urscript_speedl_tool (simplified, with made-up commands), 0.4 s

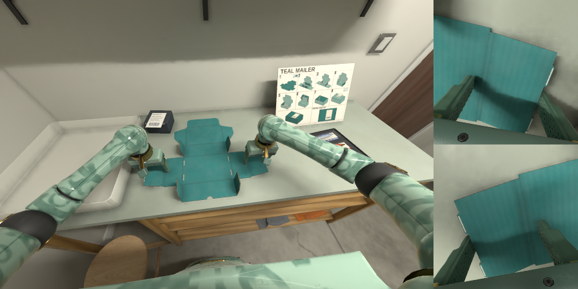R 169 527 366, -5 100 5, -99 -4 -11, 81. L -253 528 318, 4 100 5, -99 4 -11, 81. Base. Head -6 49. Camera 548, 0 75 66, 100 0 0

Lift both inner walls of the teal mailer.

right: speedl(in_tool([-0.004, 0.041, -0.077, -0.12, 0.00, -0.01]), a=5)
right: rq_move(70)
left: speedl(in_tool([-0.004, -0.041, -0.075, 0.11, 0.00, 0.01]), a=5)
left: rq_move(69)
set_base([0.000, 0.000, 0.000])
set_head([0.00, 0.00])
